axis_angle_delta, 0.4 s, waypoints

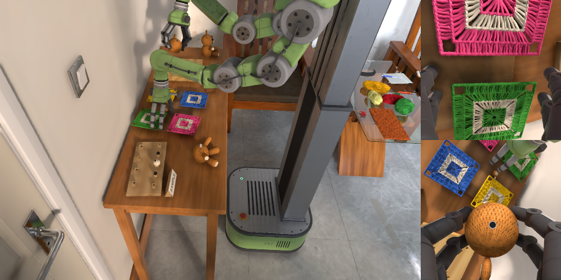R 504 -229 1027, 18 35 -92, 83 45 34, 43, tips 19 -29 145, 18 30 145, -18 31 145, -18 -30 145. L 540 12 813, 3 21 -98, 15 97 21, 126, tips 19 74 147, 18 -73 147, -18 -74 146, -18 74 147. Base. Camera 301 984 1643, 2 -72 -70, -100 -5 2

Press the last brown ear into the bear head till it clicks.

right position: 0.0 0.0 0.0; gripper: 2.8; thumb: -0.2 4.2 -2.0; index: 0.2 -5.9 -3.7; middle: 0.1 -6.0 -4.6; ring: 0.1 5.8 -4.2
left position: -0.1 -0.7 -0.1; rotation: 0.99 0.12 0.11 0.1; gripper: 12.6; thumb: 0.0 -0.1 0.0; index: 0.0 -0.1 0.0; middle: 0.0 0.1 0.0; ring: 0.0 -0.1 0.0
base: 0.0 0.0 0.0
